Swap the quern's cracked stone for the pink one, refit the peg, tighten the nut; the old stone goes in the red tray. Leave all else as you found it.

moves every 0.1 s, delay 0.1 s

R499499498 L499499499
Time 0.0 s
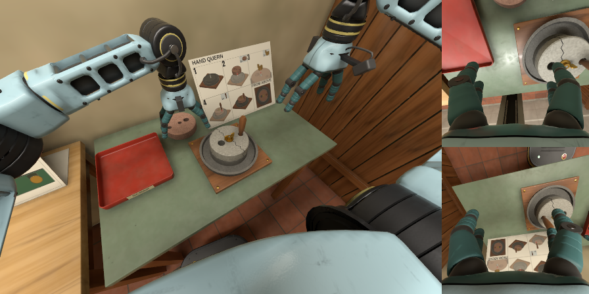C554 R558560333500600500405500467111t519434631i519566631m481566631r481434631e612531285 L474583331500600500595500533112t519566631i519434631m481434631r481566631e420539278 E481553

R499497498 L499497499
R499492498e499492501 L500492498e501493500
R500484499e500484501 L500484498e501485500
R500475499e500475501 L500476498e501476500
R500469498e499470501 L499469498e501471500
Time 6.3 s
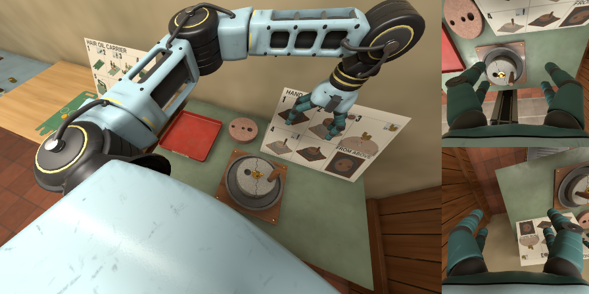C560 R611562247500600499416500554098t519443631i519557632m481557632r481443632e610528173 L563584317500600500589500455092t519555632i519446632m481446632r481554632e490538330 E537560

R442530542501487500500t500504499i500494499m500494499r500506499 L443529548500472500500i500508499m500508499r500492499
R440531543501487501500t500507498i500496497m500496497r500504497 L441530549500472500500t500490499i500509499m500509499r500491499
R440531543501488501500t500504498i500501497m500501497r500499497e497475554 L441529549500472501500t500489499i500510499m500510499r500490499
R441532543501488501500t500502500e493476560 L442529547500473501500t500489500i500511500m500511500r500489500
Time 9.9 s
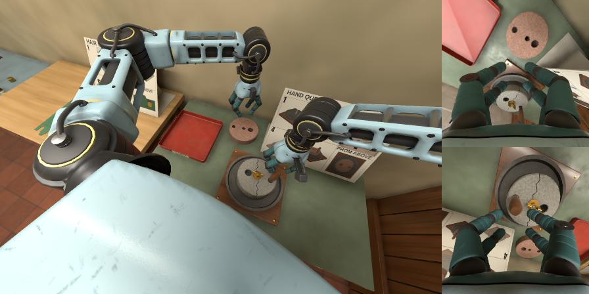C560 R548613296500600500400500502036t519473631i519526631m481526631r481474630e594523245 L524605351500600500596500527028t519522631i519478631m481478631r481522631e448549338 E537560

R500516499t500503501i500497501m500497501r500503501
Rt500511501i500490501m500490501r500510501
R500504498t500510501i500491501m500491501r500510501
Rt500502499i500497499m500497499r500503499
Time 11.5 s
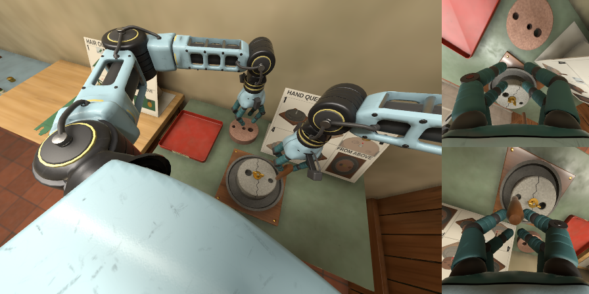C560 R552601293500600501400500502021t519481631i519518631m481511629r481489629e598518237 L526607339500600500596500528026t519521631i519479631m481479631r481520631e450549338 E537560

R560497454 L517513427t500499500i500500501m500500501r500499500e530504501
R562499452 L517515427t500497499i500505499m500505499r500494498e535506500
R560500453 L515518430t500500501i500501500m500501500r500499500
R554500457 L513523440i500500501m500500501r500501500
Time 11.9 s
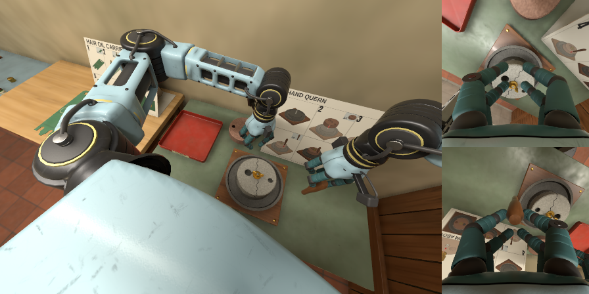C560 R571599279499600501400499502021t519481631i519518631m481511629r481489629e609518217 L532612316499600501596500528021t519519631i519481631m481481631r481517631e459551339 E537560

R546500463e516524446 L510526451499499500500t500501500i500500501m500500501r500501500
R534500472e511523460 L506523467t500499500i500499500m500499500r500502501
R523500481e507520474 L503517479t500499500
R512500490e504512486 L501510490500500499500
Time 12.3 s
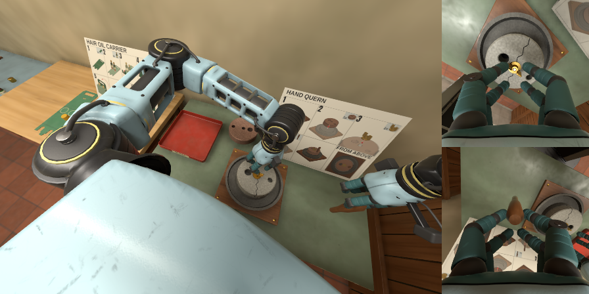C560 R587599266499600501400499502021t519481631i519518631m481511629r481489629e615525197 L535620298499600500596501529020t519519631i519482631m481482631r481517630e471555338 E537560

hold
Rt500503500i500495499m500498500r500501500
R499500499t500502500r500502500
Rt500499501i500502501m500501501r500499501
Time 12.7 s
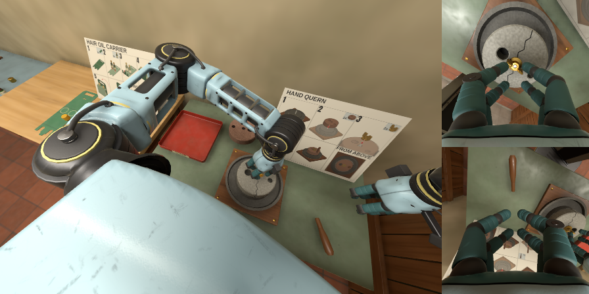C560 R591599264499600500400499502008t519486630i519511629m481510629r481489629e616528193 L536623296500600500596500529020t519518631i519482631m481482631r481518631e473556337 E537560

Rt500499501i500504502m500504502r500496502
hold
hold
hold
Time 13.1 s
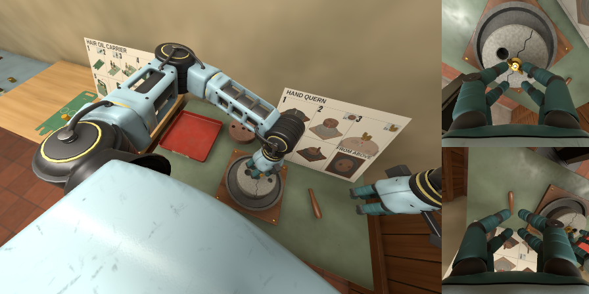C560 R591599264500600500400500502010t519486631i519513631m481512631r481487631e616528193 L536623296500600500596500529020t519518631i519482631m481482631r481518631e473556337 E537560

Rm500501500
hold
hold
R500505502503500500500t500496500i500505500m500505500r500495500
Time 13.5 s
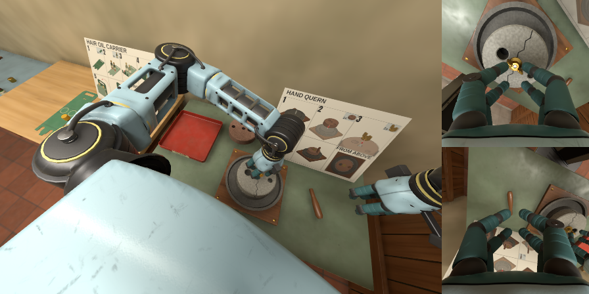C560 R591599264500600500400500502011t519486631i519513631m481514631r481486631e616528193 L536623296500600500596500529020t519518631i519482631m481482631r481518631e473556337 E537560

R501512504507500500500t500494500i500507500m500506500r500494500
R504526509514500500500t500492500i500509500m500509500r500491500e505524486
R507540513520500499500t500495500i500505500m500505500r500495500e505533483
R510554516524500499500t500492500i500509500m500509500r500491500e505542478
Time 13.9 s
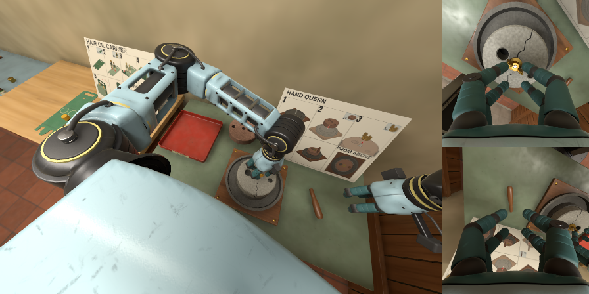C560 R592605266500600510400500502025t519479631i519520631m481520631r481480631e616531191 L536623296500600500596500529020t519518631i519482631m481482631r481518631e473556337 E537560

R511563516525500499500t500495500i500505500m500506500r500495500e503546479
R509564510526500499500t500494500i500507500m500507500r500493500e499545474 Le500500500
R507561500526500499500r500496500e493540468
R504555490527500499500e489533462
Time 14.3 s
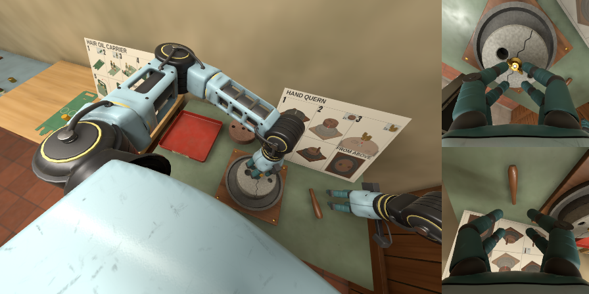C560 R595626272501593537400500502038t519473631i519527631m481527631r481473631e617546185 L536623296500600500596500529020t519518631i519482631m481482631r481518631e473556337 E537560

R501549483525500499500e486530462
R499538481521499499500
R498527483515499500500
R498515490509499500500
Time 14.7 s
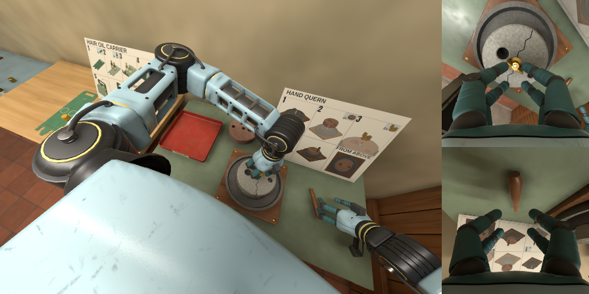C560 R597641268501580560400500502041t519471631i519529631m481529631r481471631e614556174 L536623296500600500596500529020t519518631i519482631m481482631r481518631e473556337 E537560

hold
hold
hold
R499499499
